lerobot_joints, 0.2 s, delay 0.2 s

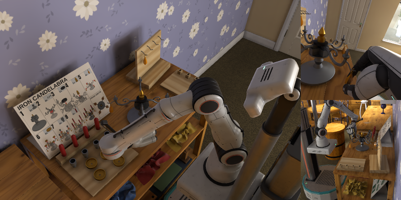R joints -46 20 113 -77 119 134, 437 122 83, 26 -41 -88, -34 -89 31, 6, tips 22 48 176, 22 85 178, 9 64 90, -14 60 80, -31 60 73. Torso joints 381. Base. Camera -103 727 1154, 44 -53 -72, -76 -65 1
{"j1.pos": -45.9, "j2.pos": 19.5, "j3.pos": 112.9, "j4.pos": -77.0, "j5.pos": 118.6, "j6.pos": 134.3, "grip.pos": 4, "thumb_x.pos": 21.7, "thumb_y.pos": 47.5, "thumb_z.pos": 176.5, "index_x.pos": 22.2, "index_y.pos": 84.6, "index_z.pos": 177.6, "middle_x.pos": 8.9, "middle_y.pos": 64.3, "middle_z.pos": 89.5, "ring_x.pos": -14.2, "ring_y.pos": 60.5, "ring_z.pos": 79.7, "little_x.pos": -31.1, "little_y.pos": 59.6, "little_z.pos": 72.6, "t1.pos": 381.3, "forward.pos": 0.0, "left.pos": 0.0, "turn_left.pos": 0.0}

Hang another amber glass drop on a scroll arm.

{"j1.pos": -45.2, "j2.pos": 19.9, "j3.pos": 113.2, "j4.pos": -76.8, "j5.pos": 117.3, "j6.pos": 135.1, "grip.pos": 0, "thumb_x.pos": 22.2, "thumb_y.pos": 55.7, "thumb_z.pos": 174.3, "index_x.pos": 22.9, "index_y.pos": 77.5, "index_z.pos": 175.2, "middle_x.pos": 8.7, "middle_y.pos": 64.3, "middle_z.pos": 89.5, "ring_x.pos": -14.3, "ring_y.pos": 60.8, "ring_z.pos": 79.3, "little_x.pos": -30.2, "little_y.pos": 59.0, "little_z.pos": 72.5, "t1.pos": 381.3, "forward.pos": 0.0, "left.pos": 0.0, "turn_left.pos": 0.0}
